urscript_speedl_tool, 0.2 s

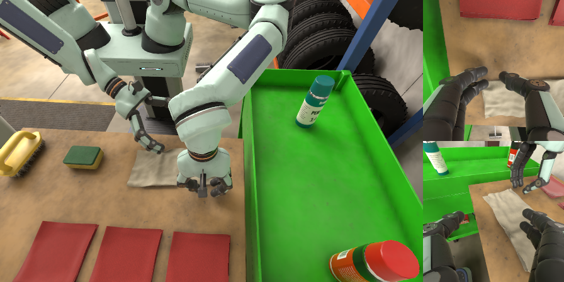R -137 478 403, 75 56 -36, -43 0 -90, 120, tips 0 -73 176, 15 70 178, -15 70 178. L -25 511 229, -1 100 0, -100 -1 -6, 21, tips 0 23 177, 15 -21 178, -15 -22 178. Camera 1345, -2 80 60, 100 2 0

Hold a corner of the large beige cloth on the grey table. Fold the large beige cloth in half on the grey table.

speedl(in_tool([0.050, -0.086, 0.052, 0.15, 0.00, -0.11]), a=5) # right
rq_move(54) # right
set_thumb([0.000, 0.000, 0.000]) # right
set_index([0.000, 0.000, 0.000]) # right
set_middle([0.000, 0.000, 0.000]) # right
speedl(in_tool([0.008, -0.002, 0.028, 0.00, 0.00, 0.00]), a=5) # left
rq_move(219) # left
set_thumb([0.000, 0.000, 0.000]) # left
set_index([0.000, 0.000, 0.000]) # left
set_middle([0.000, 0.000, 0.000]) # left
